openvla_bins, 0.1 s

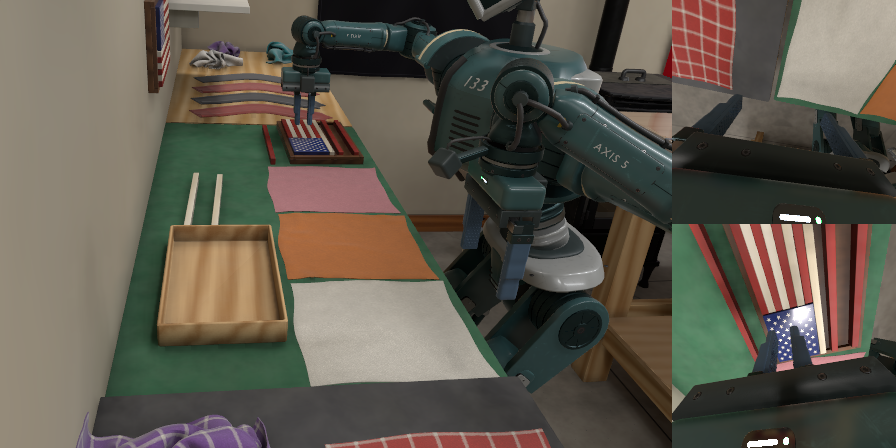R -79 -253 1575, -7 89 44, 98 -1 18, 19. L 182 46 780, -8 90 43, -16 -44 88, 110. Base. Camera 535, 8 -90 -43

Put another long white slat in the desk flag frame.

122 134 115 128 128 128 43 128 128 128 128 128 128 255 128 128 128
